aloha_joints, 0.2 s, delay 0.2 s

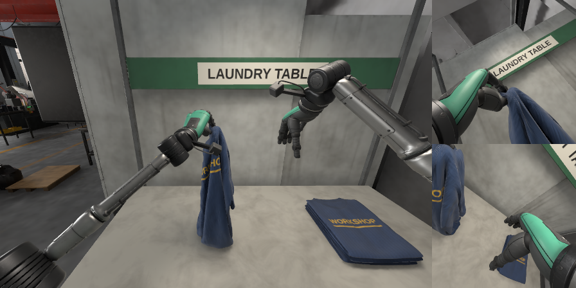R joints 87 36 -47 80 54 -97 29, 601 -221 465, 0 0 -100, 100 0 0, 96, tips 15 -12 123, 21 106 124, 4 106 125, -13 107 122, -28 104 102. L joints 65 21 -47 84 -6 -28 56, 711 17 500, 85 -31 -42, -40 14 -91, 1, tips 15 -35 125, 22 -52 126, 9 -51 126, -12 -47 122, -28 -87 110. Torso joints 344. Base. Head 0 17. Camera 112 0 644, 94 0 -33, 0 -100 0
[1.136, 0.364, -0.821, 1.468, -0.112, -0.491, 0.978, 0.01, 0.015, -0.035, 0.125, 0.022, -0.052, 0.126, 0.009, -0.051, 0.126, -0.012, -0.047, 0.122, -0.028, -0.087, 0.110, 1.514, 0.621, -0.815, 1.394, 0.950, -1.694, 0.505, 1.00, 0.015, -0.012, 0.123, 0.021, 0.106, 0.124, 0.004, 0.106, 0.125, -0.013, 0.107, 0.122, -0.028, 0.104, 0.102, 0.344, 0.000, 0.000, 0.000, 0.001, 0.296]

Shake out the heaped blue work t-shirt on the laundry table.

[1.120, 0.377, -0.826, 1.495, -0.105, -0.509, 0.976, 0.00, 0.020, -0.075, 0.104, 0.018, -0.027, 0.114, 0.005, -0.038, 0.119, -0.012, -0.047, 0.122, -0.028, -0.089, 0.109, 1.513, 0.622, -0.814, 1.394, 0.950, -1.694, 0.505, 1.00, 0.015, -0.012, 0.123, 0.021, 0.106, 0.124, 0.004, 0.106, 0.125, -0.013, 0.107, 0.122, -0.028, 0.104, 0.102, 0.344, 0.000, 0.000, 0.000, 0.001, 0.297]
